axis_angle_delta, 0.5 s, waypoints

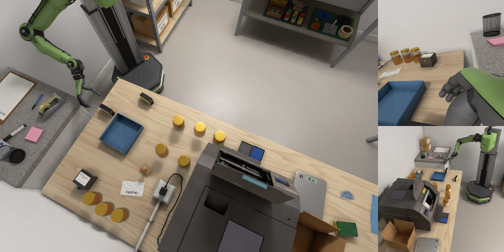R 473 -459 117, 68 23 -69, 33 -95 1, 74, tips 15 2 125, 21 91 126, 4 91 126, -12 92 122. Base. Camera 1306 -376 1172, -28 21 -94, 66 75 -2

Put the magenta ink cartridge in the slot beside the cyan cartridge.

position: 1.1 1.0 -1.7; rotation: 0.55 -0.84 0.02 0.9; thumb: 0.0 0.0 0.0; index: 0.0 0.0 0.0; middle: 0.0 0.0 0.0
base: 0.0 0.0 0.0
